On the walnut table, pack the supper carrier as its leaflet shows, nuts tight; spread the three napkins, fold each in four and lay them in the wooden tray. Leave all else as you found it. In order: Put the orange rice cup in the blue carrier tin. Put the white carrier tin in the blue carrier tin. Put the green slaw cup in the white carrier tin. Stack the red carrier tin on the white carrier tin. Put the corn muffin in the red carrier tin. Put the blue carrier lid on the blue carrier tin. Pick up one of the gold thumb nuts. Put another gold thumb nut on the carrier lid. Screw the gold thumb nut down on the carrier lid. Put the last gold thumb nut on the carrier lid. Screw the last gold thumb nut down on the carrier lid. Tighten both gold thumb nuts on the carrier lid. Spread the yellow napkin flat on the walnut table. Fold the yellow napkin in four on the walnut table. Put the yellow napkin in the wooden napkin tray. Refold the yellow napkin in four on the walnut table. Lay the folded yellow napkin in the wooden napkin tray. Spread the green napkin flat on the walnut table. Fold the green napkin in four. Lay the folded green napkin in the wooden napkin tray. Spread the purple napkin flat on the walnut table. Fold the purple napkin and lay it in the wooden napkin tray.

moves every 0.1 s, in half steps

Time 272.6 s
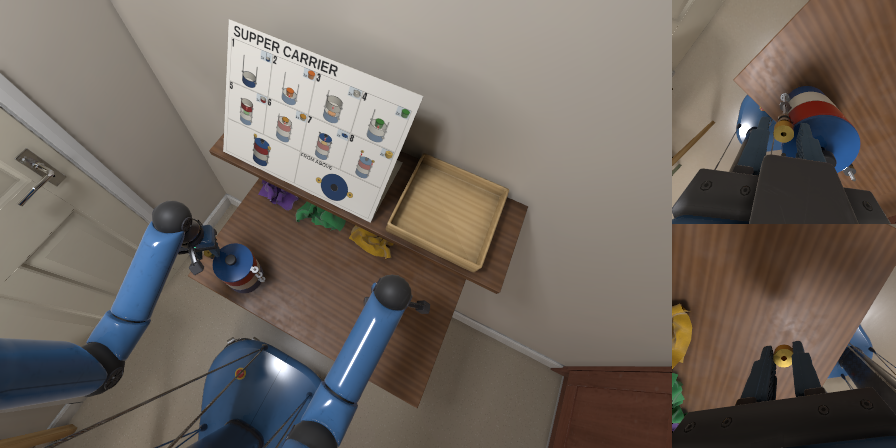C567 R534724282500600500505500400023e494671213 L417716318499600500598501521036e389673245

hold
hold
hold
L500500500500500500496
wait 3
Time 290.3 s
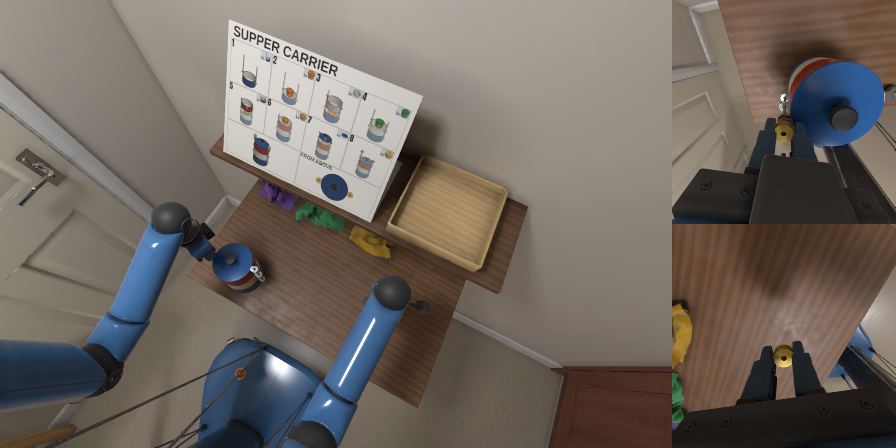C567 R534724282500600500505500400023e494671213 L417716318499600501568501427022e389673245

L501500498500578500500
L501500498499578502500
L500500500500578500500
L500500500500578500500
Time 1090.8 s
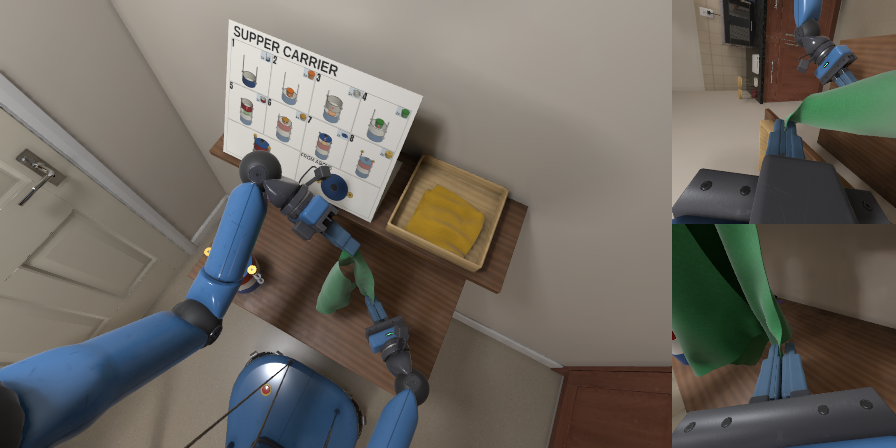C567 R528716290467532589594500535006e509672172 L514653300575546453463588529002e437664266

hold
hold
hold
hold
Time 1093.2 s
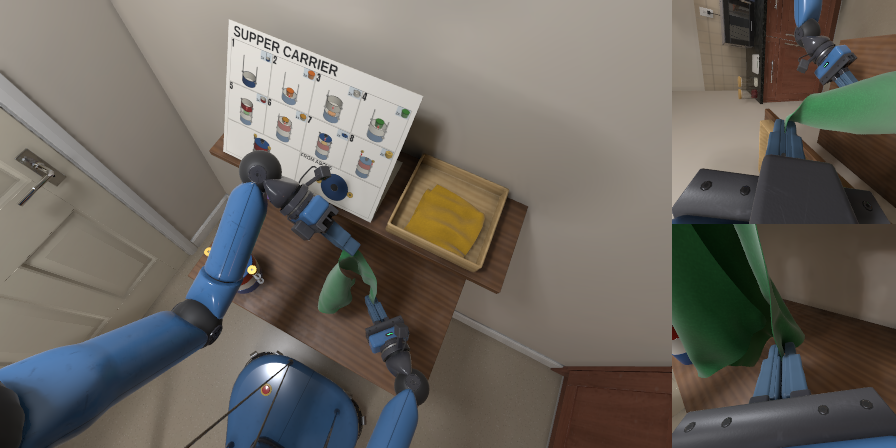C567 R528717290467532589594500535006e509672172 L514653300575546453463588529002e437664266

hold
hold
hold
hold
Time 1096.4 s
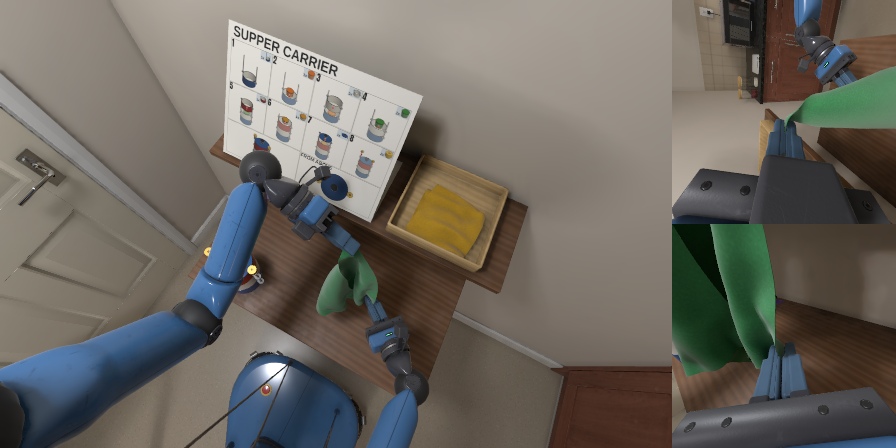C567 R528717290467532589594500535006e509672172 L514653300575546453463588529002e437664266

hold
hold
hold
hold
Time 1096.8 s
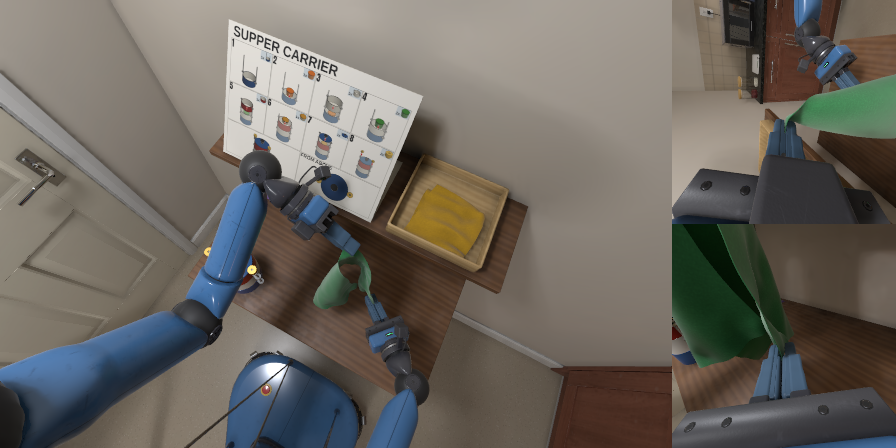C567 R528717290467532589594500535006e509672172 L514653300575546453463588529002e437664266

hold
hold
hold
hold
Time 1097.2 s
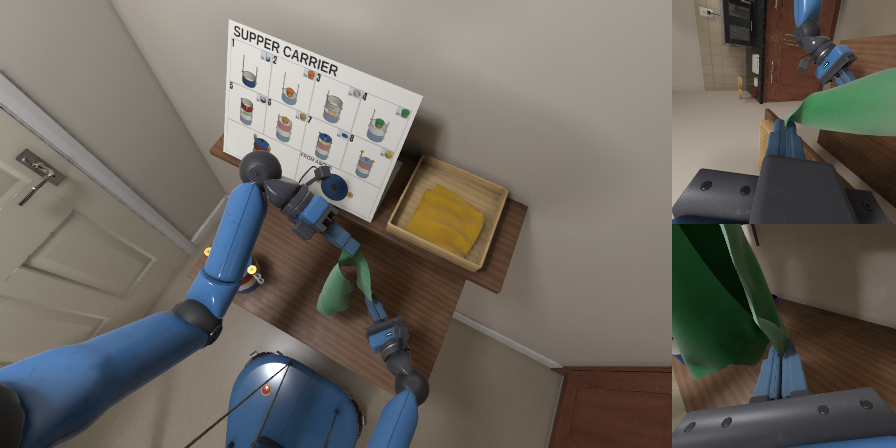C567 R528717290467532589594500535006e509672172 L514653300575546453463588529002e437664266

hold
hold
hold
hold
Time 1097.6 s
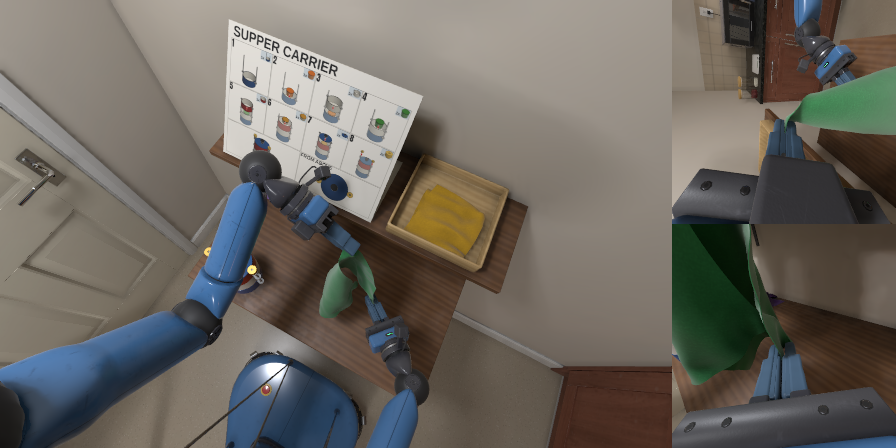C567 R528717290467532589594500535006e509672172 L514653300575546453463588529002e437664266

hold
hold
hold
hold
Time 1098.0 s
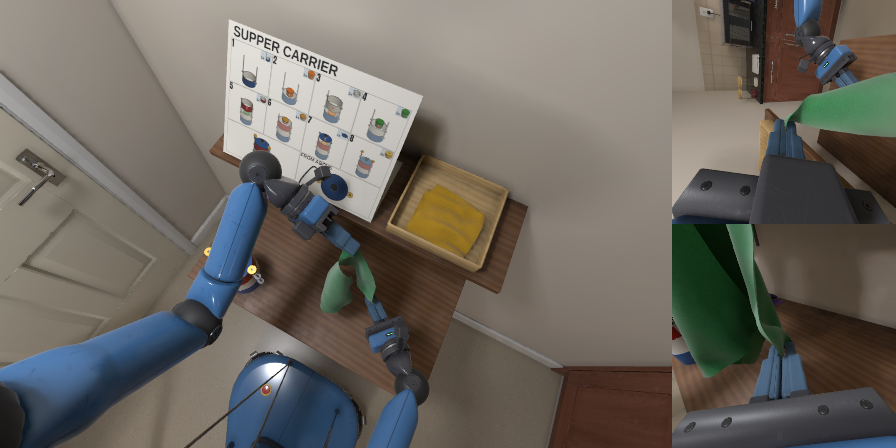C567 R528717290467532589594500535006e509672172 L514653300575546453463588529002e437664266

hold
hold
hold
hold
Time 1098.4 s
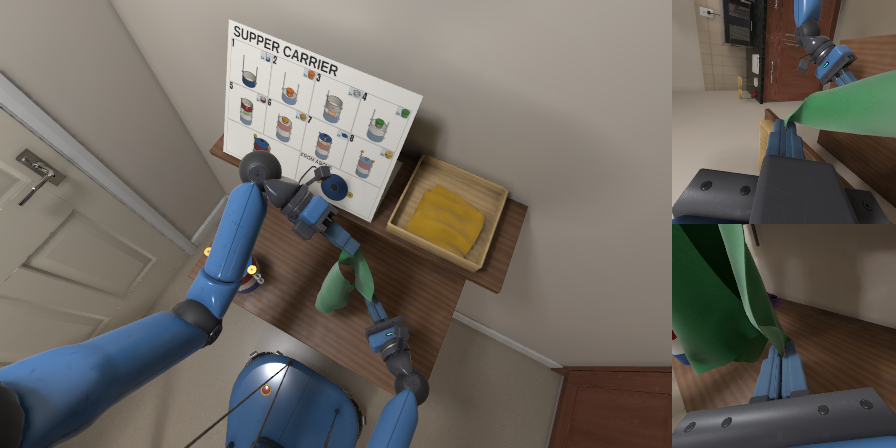C567 R528717290467532589594500535006e509672172 L514653300575546453463588529002e437664266

hold
hold
hold
hold
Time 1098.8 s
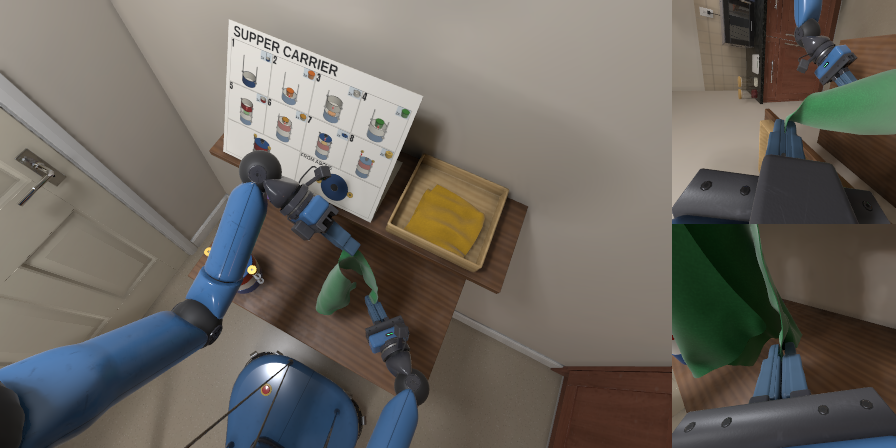C567 R528716290467532589594500535006e509672172 L514653300575546453463588529002e437664266

hold
hold
hold
hold
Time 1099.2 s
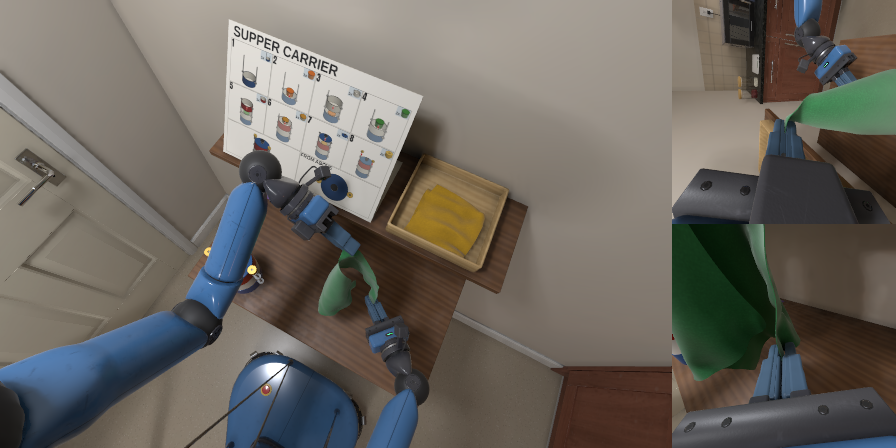C567 R528717290467532589594500535006e509672172 L514653300575546453463588529002e437664266

hold
hold
hold
hold
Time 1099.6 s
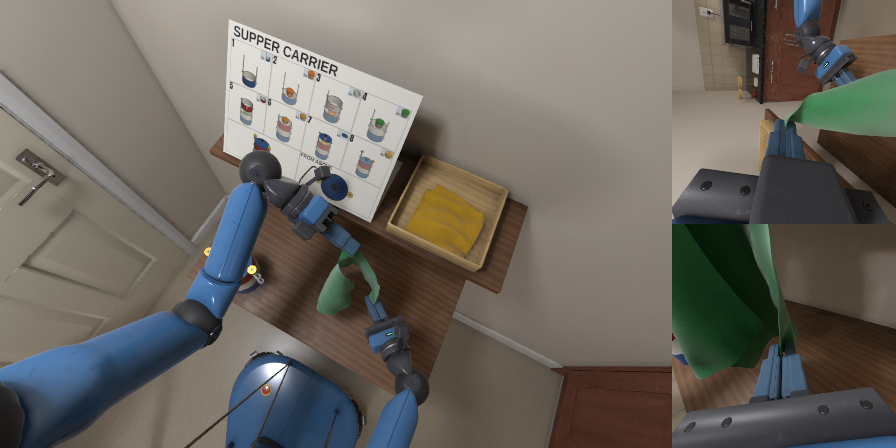C567 R528717290467532589594500535006e509672172 L514653300575546453463588529002e437664266

hold
hold
hold
hold
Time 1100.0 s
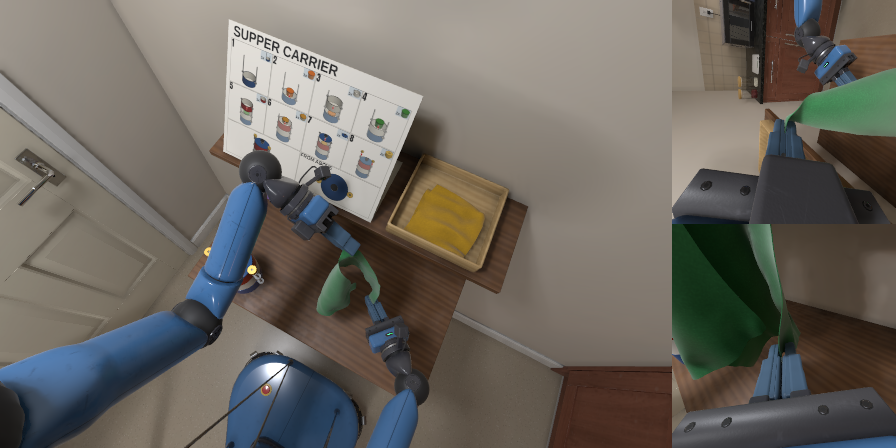C567 R528717290467532589594500535006e509672172 L514653300575546453463588529002e437664266

hold
hold
hold
hold
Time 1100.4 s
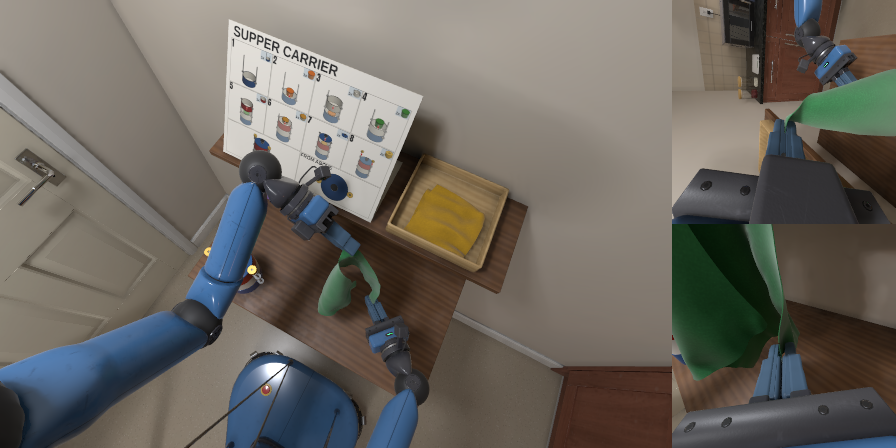C567 R528717290467532589594500535006e509672172 L514653300575546453463588529002e437664266

hold
hold
hold
hold
hold
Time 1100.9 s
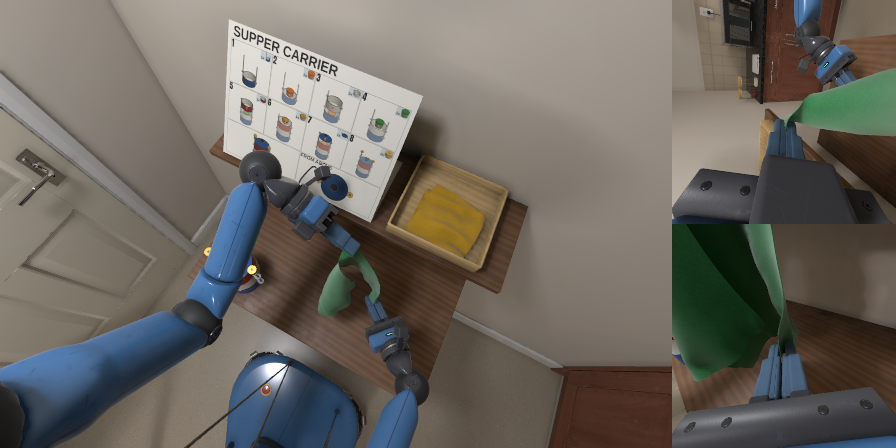C567 R528717290467532589594500535006e509672172 L514653300575546453463588529002e437664266

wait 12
R500500500500500500510
R500500500500500500506
hold
hold
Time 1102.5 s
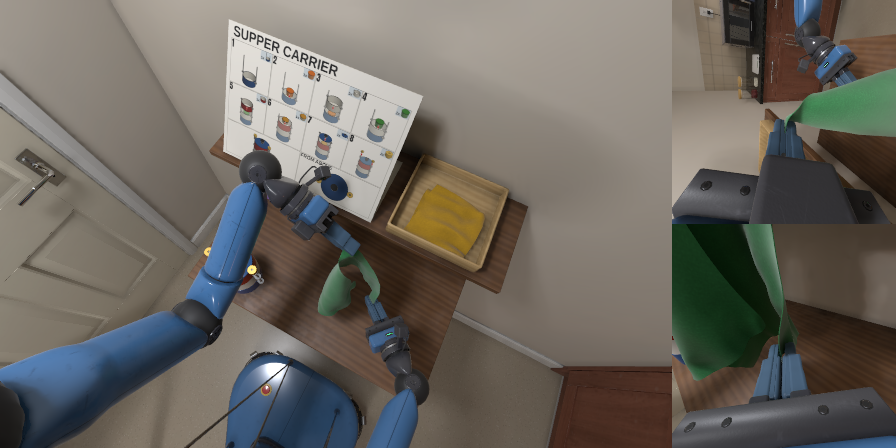C567 R528717290467532589594500535012e509672172 L514653300575546453463588529002e437664266

hold
hold
R500498500500500500506
hold
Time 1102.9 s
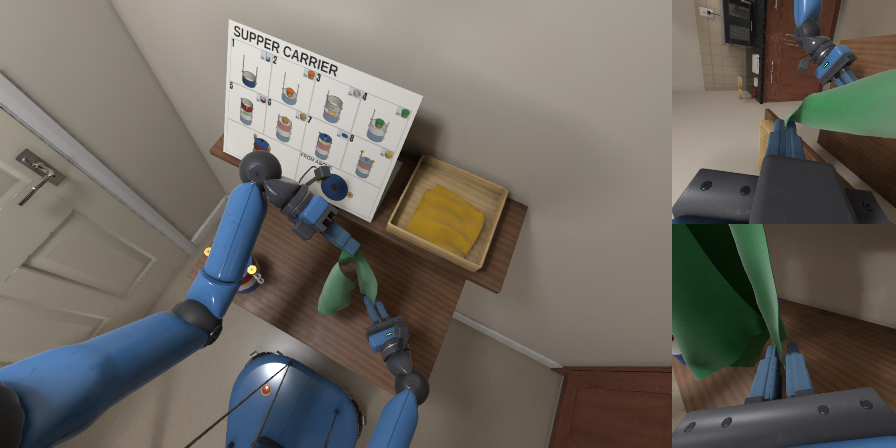C567 R528716290467532589594500535012e509672172 L514653300575546453463588529002e437664266

hold
hold
hold
hold
hold
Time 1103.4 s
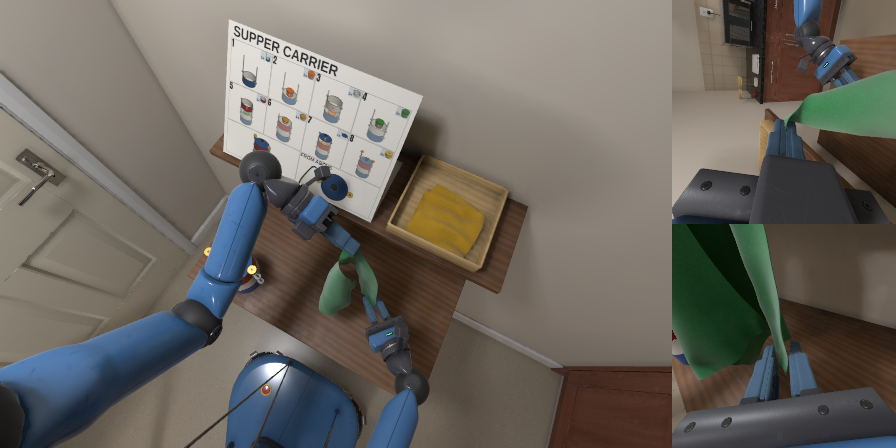C567 R528716290467532589594500535018e509672172 L514653300575546453463588529002e437664266

hold
hold
hold
hold
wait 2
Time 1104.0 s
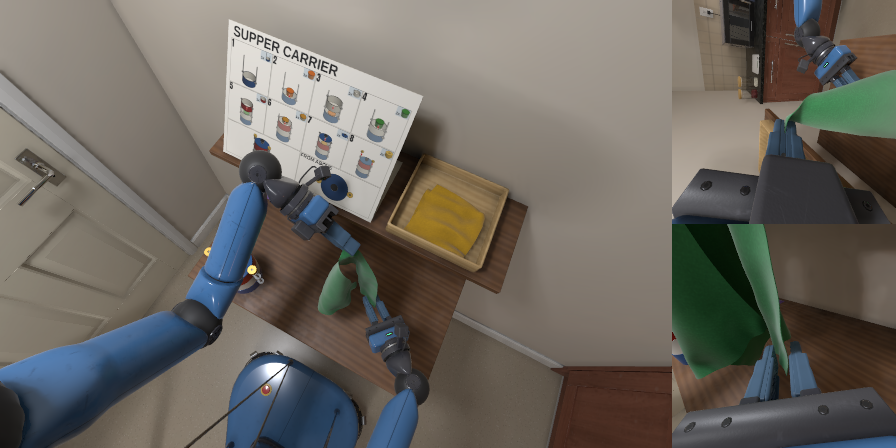C567 R528716290467532589594500535018e509672172 L514653300575546453463588529002e437664266

R500500500500498500497
R498500499500496500496
R498500499500494500500
R500500500500490500500
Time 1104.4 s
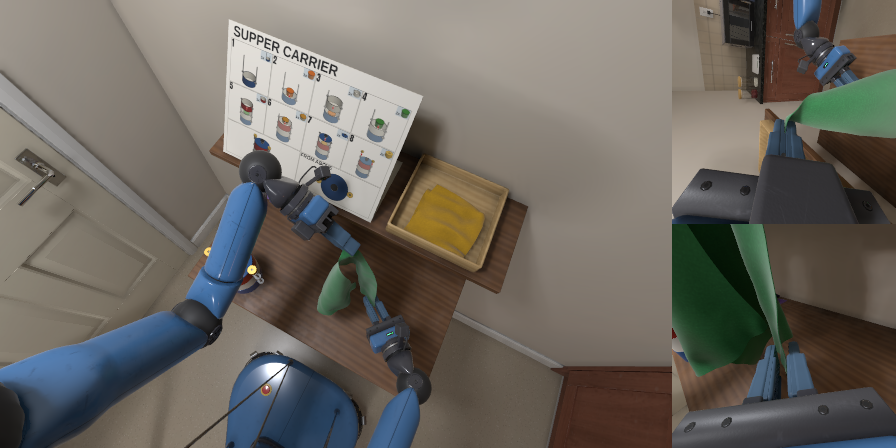C567 R527717290463532588592500538014e509672173 L514653300575546453463588529002e437664266

R500498500500488500497
R501498498500490500500
R501500498500490500500
R500500500500490500500
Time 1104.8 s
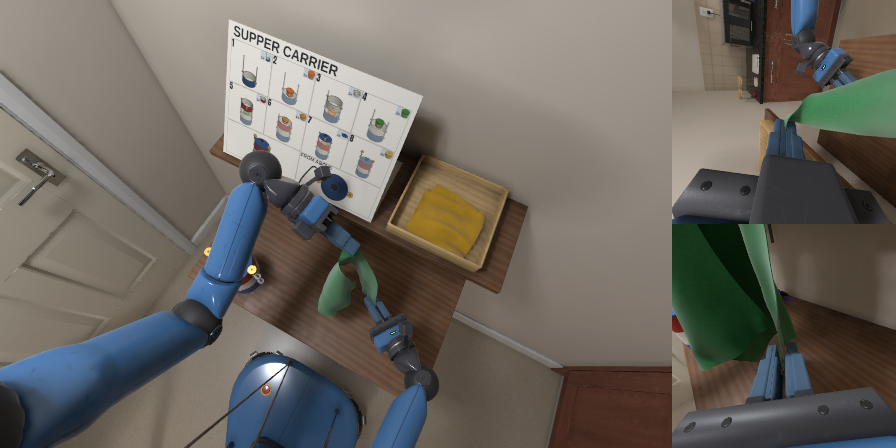C567 R528716290456531584589500546011e511673176 L514653300575546453463588529002e437664266

R500500500500492500500
R500500500500494500500
hold
hold
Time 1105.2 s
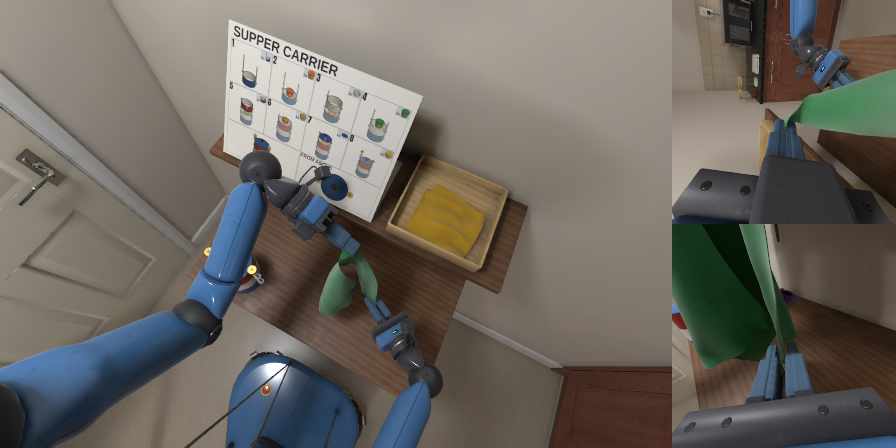C567 R528717290453531583587500549011e512673178 L514653300575546453463588529002e437664266

R500500500500500500497
R500498500500500500504
hold
hold
R498500499500500500510
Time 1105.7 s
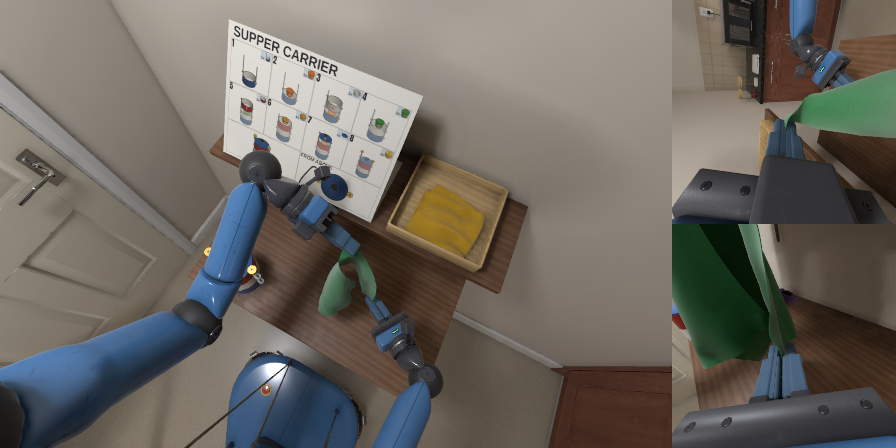C567 R528716290453531583587500549006e512673178 L514653300575546453463588529002e437664266

hold
hold
R500500500500500500496
R500500500500500500493
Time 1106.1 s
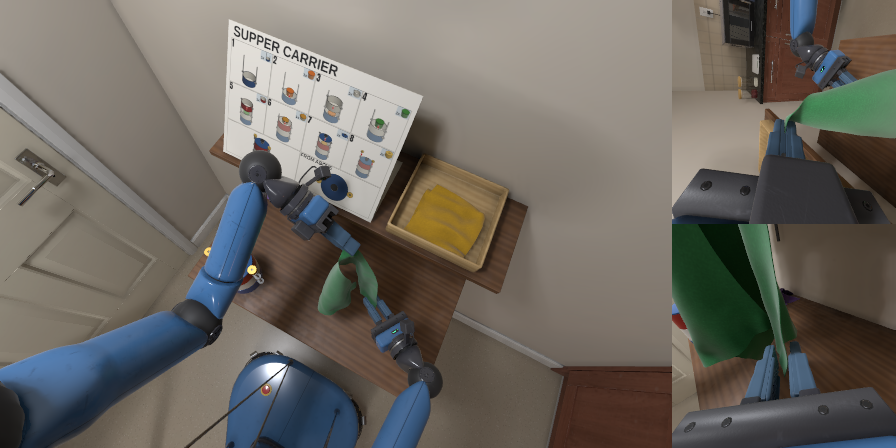C567 R527717290453531583587500549017e512673178 L514653300575546453463588529002e437664266

hold
hold
R500498500500500500504
hold
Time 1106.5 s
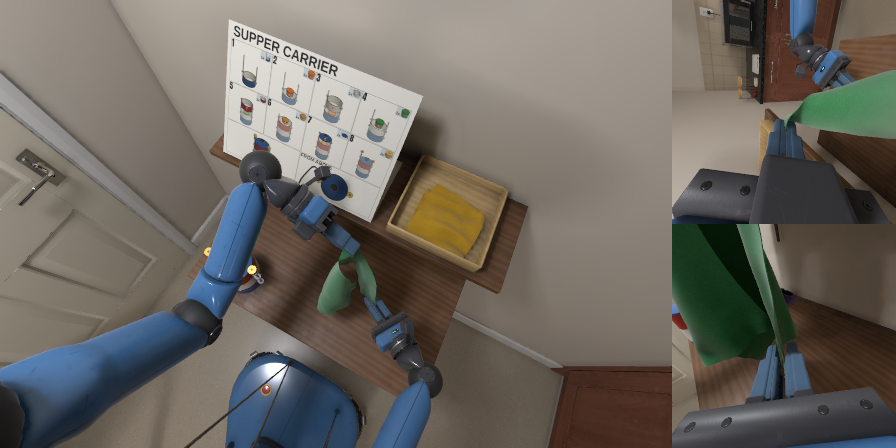C567 R528716290453531583587500549011e512673178 L514653300575546453463588529002e437664266

R500500500500500500496
hold
hold
R501500498500500500504
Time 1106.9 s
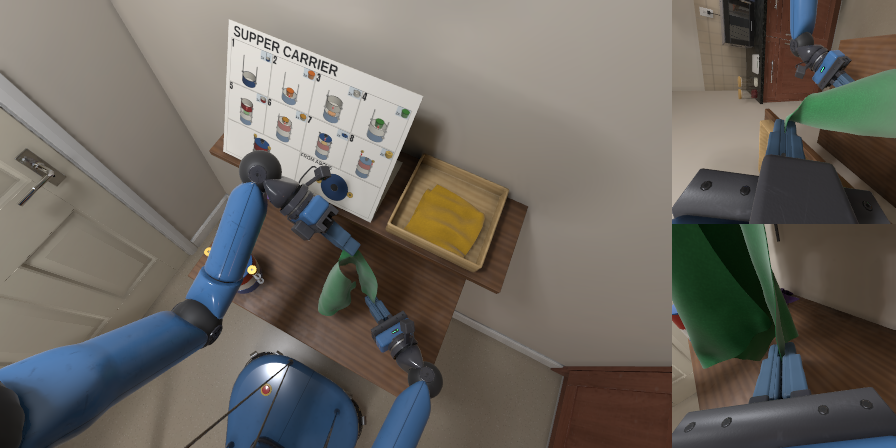C567 R528717290453531583587500549006e512673178 L514653300575546453463588529002e437664266

R501500498500500500505
hold
R500498500500500500504
hold
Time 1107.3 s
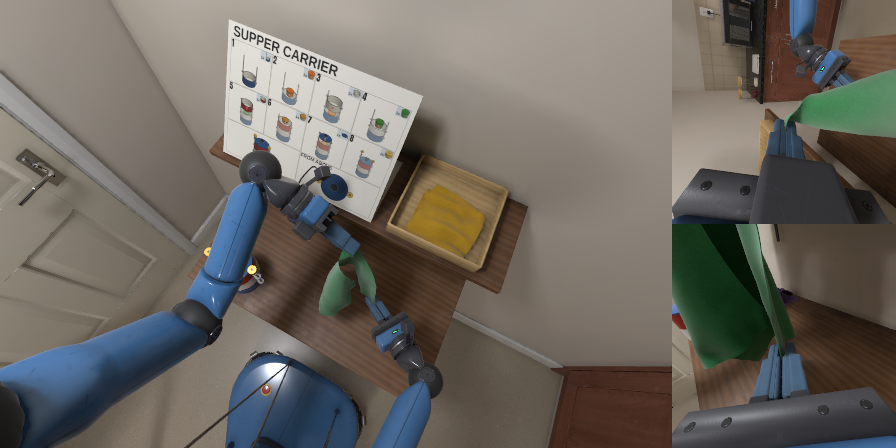C567 R528716290453531583587500549006e512673178 L514653300575546453463588529002e437664266

hold
hold
hold
hold
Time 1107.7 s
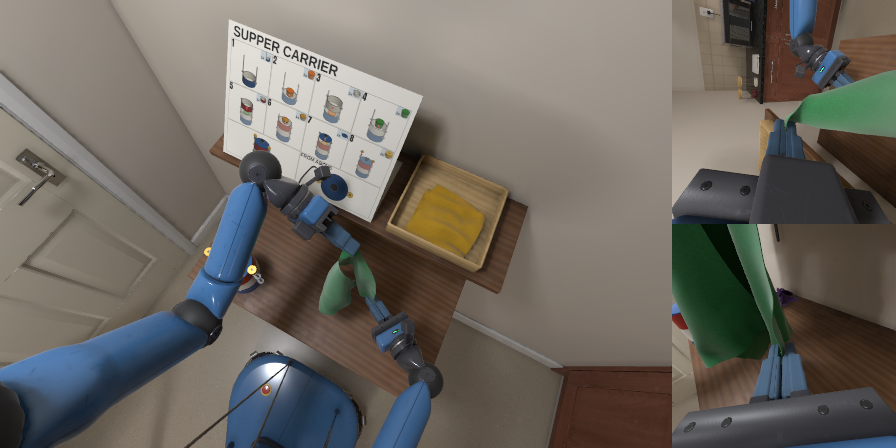C567 R528716290453532583587500549006e512673178 L514653300575546453463588529002e437664266

hold
hold
hold
hold
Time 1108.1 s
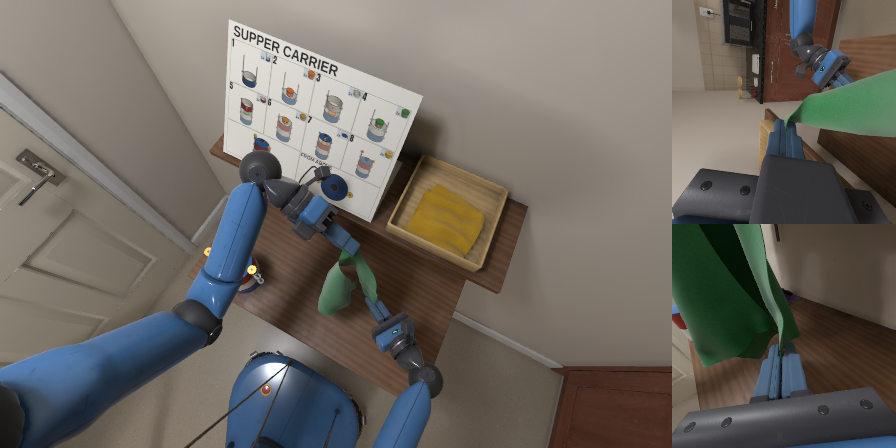C567 R528716290453531583587500549006e512673178 L514653300575546453463588529002e437664266

hold
hold
hold
hold
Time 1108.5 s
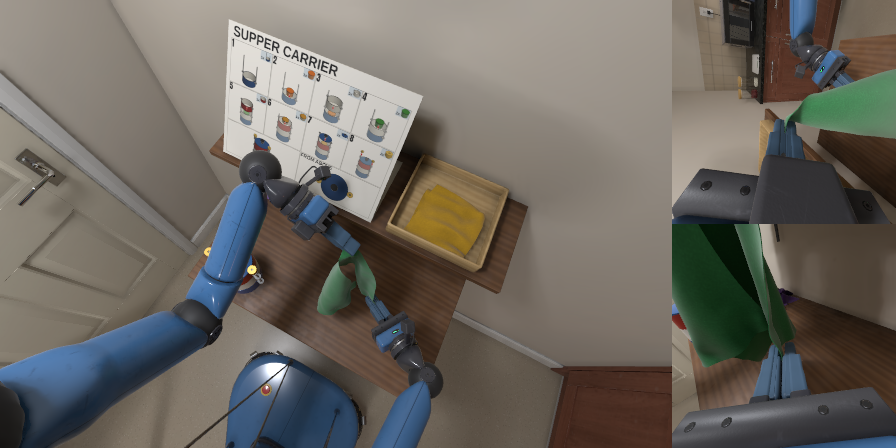C567 R528716290453531583587500549006e512673178 L514653300575546453463588529002e437664266

hold
hold
hold
hold
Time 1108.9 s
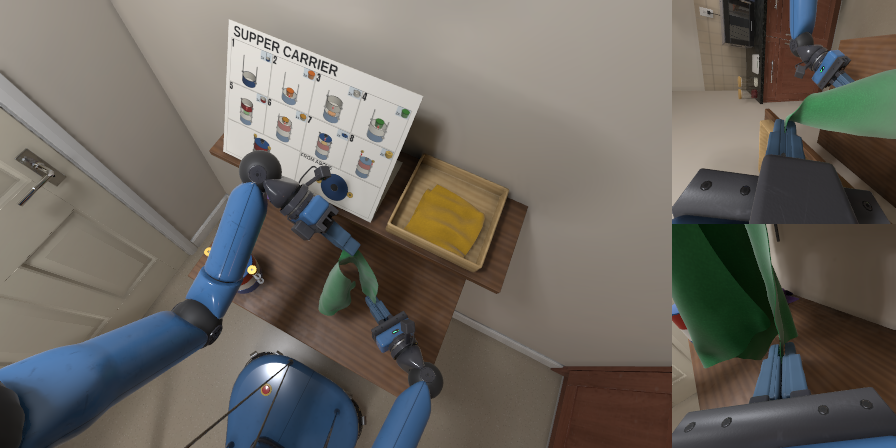C567 R528716290453531583587500549006e512673178 L514653300575546453463588529002e437664266

hold
hold
hold
hold
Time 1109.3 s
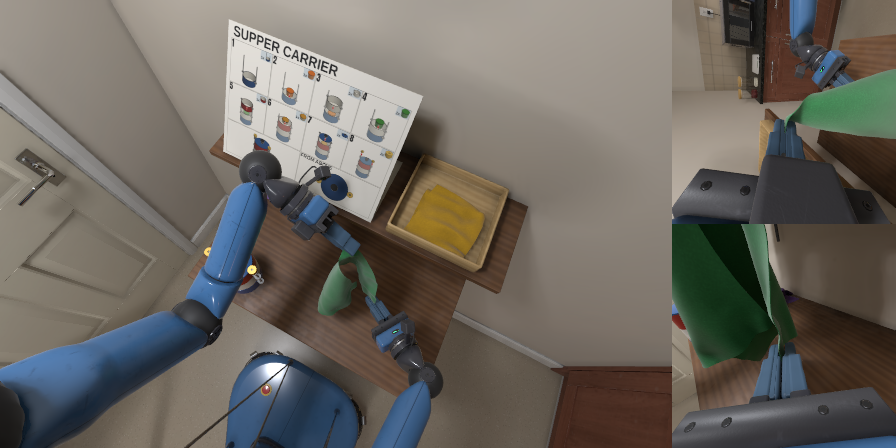C567 R528716290453531583587500549006e512673178 L514653300575546453463588529002e437664266

hold
hold
hold
hold
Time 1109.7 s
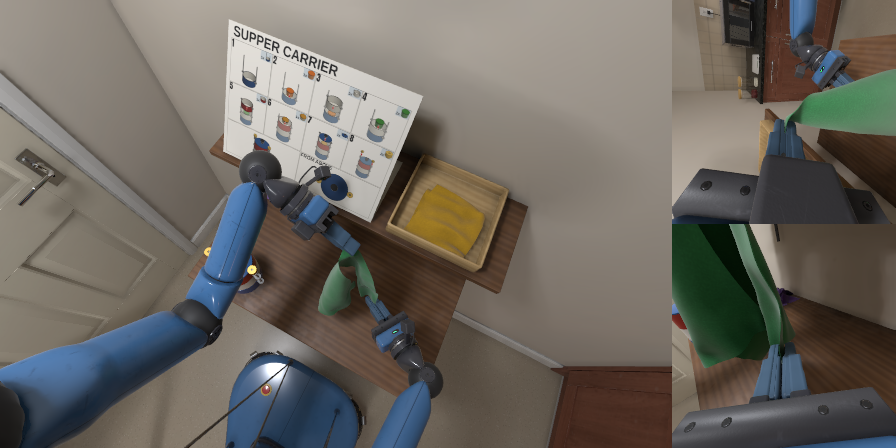C567 R528716290453532583587500549006e512673178 L514653300575546453463588529002e437664266

hold
hold
hold
hold
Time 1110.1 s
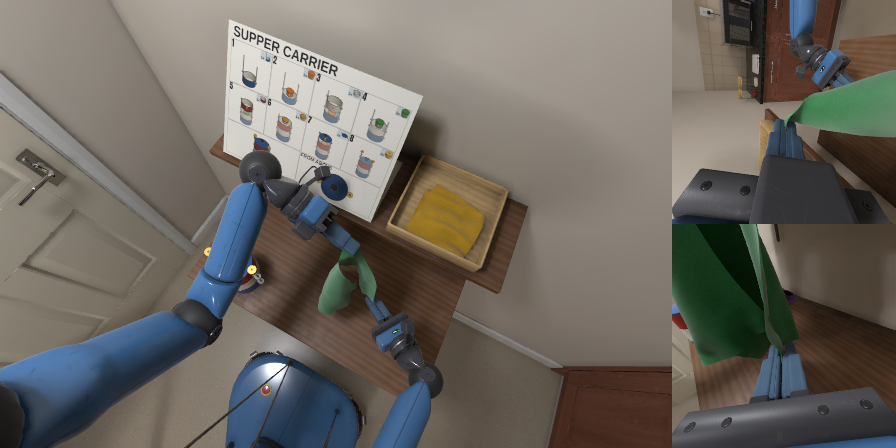C567 R528716290453531583587500549006e512673178 L514653300575546453463588529002e437664266

hold
hold
hold
hold
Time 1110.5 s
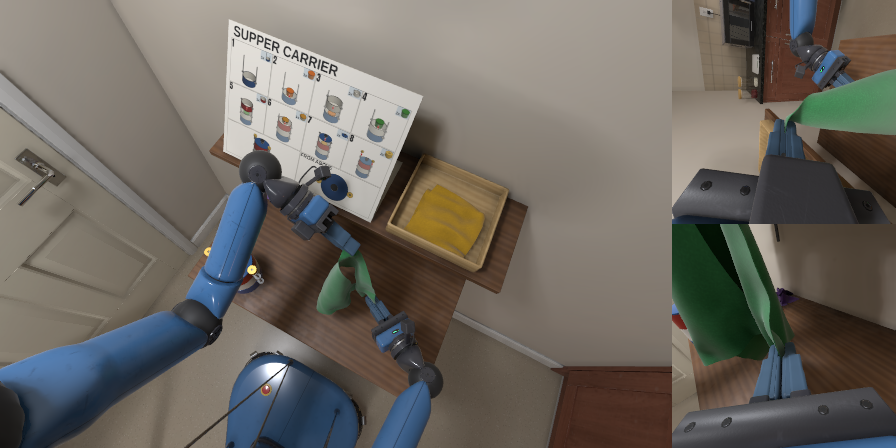C567 R528716290453531583587500549006e512673178 L514653300575546453463588529002e437664266

hold
R498500499
hold
hold
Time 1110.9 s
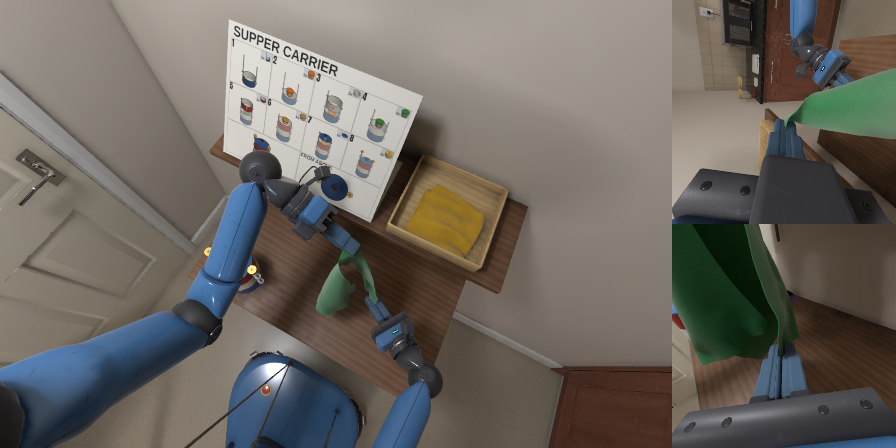C567 R527717290453532583587500549006e512673178 L514653300575546453463588529002e437664266

hold
hold
hold
hold
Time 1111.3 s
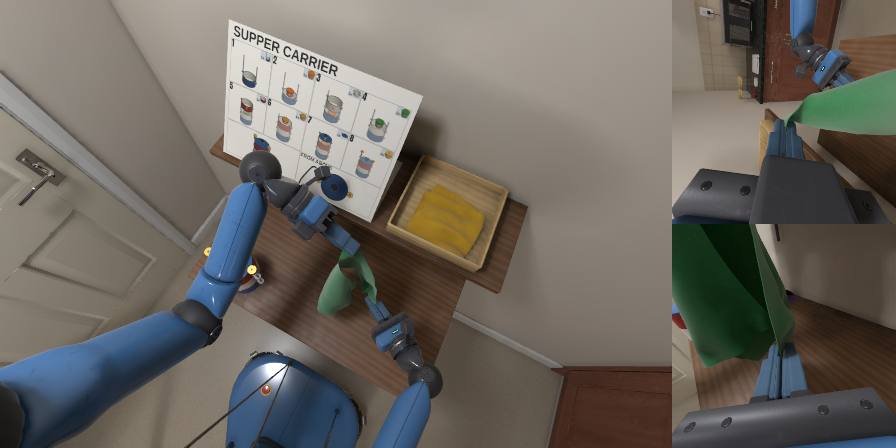C567 R528717290453532583587500549006e512673178 L514653300575546453463588529002e437664266

hold
hold
hold
hold
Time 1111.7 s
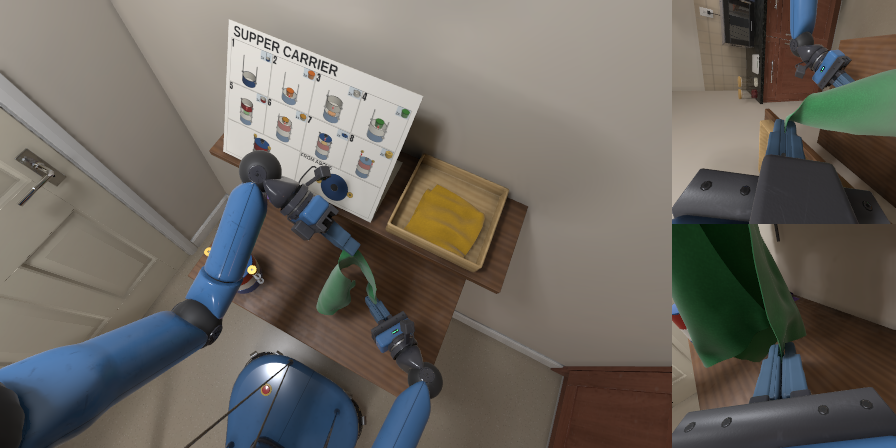C567 R528717290453531583587500549006e512673178 L514653300575546453463588529002e437664266

hold
hold
hold
hold
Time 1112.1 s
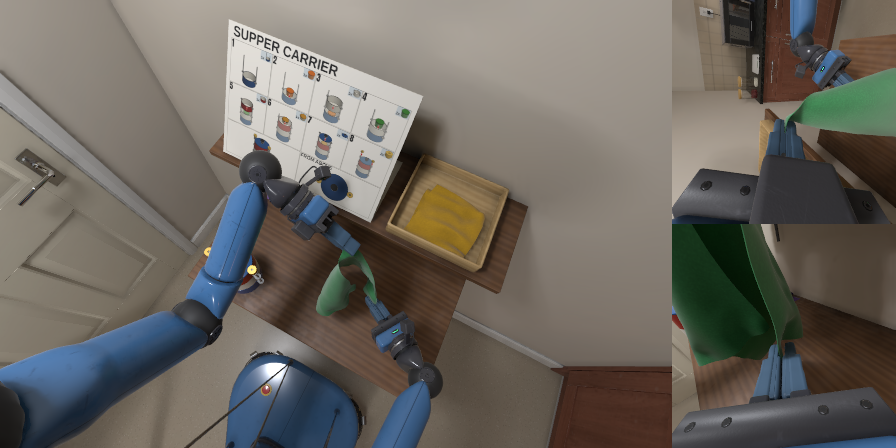C567 R528717290453531583587500549006e512673178 L514653300575546453463588529002e437664266

hold
hold
hold
hold
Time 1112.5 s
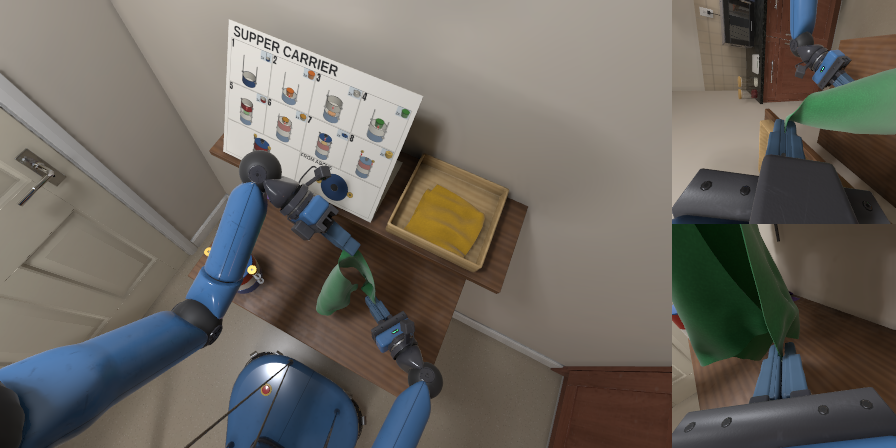C567 R528717290453532583587500549006e512673178 L514653300575546453463588529002e437664266

hold
hold
hold
hold
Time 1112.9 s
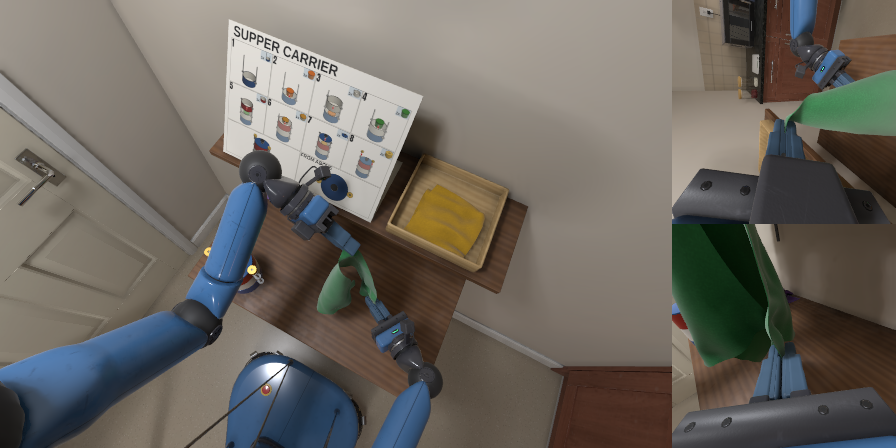C567 R528717290453532583587500549006e512673178 L514653300575546453463588529002e437664266

hold
hold
hold
hold
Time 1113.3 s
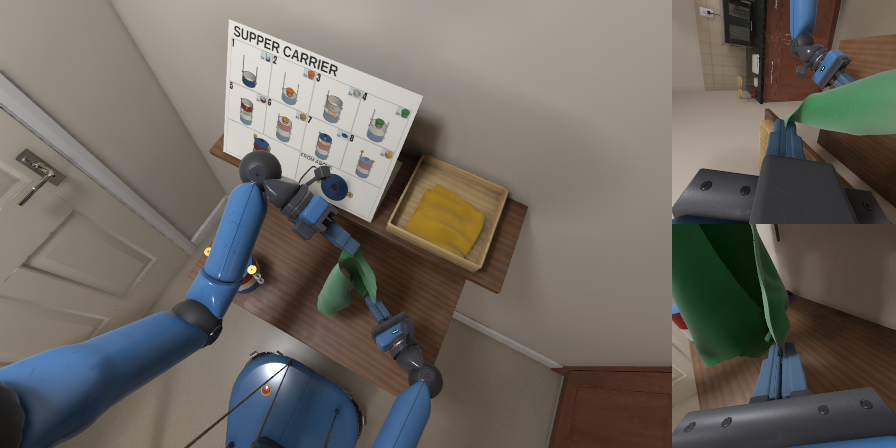C567 R528717290453532583587501549006e512673178 L514653300575546453463588529002e437664266

hold
hold
hold
hold
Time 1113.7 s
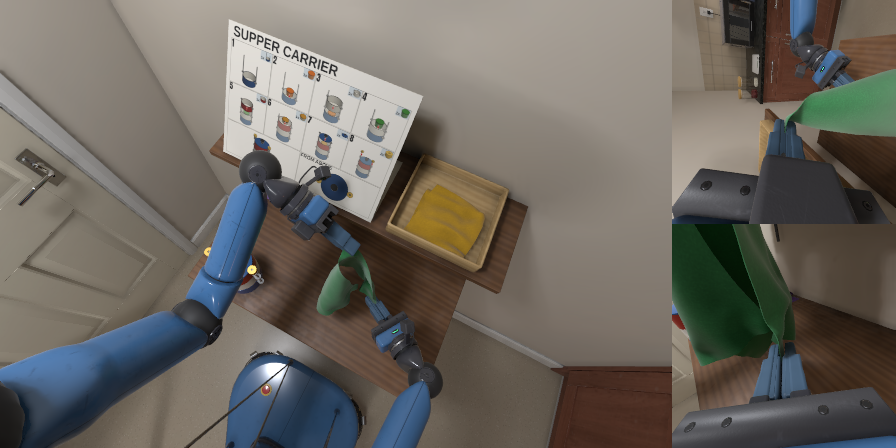C567 R528717290453531583587500549006e512673178 L514653300575546453463588529002e437664266

hold
hold
hold
hold
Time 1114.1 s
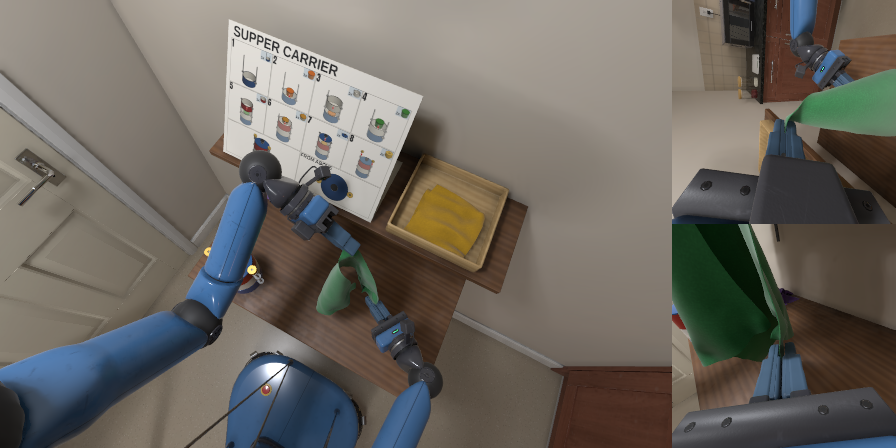C567 R527717290453531582587501549006e512673178 L514653300575546453463588529002e437664266

hold
hold
hold
hold
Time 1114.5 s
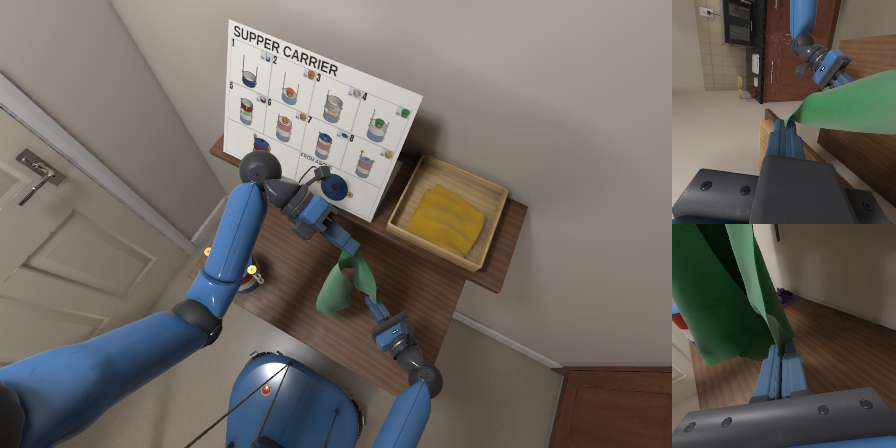C567 R528717290453531583587500549006e512673178 L514653300575546453463588529002e437664266

hold
hold
hold
hold
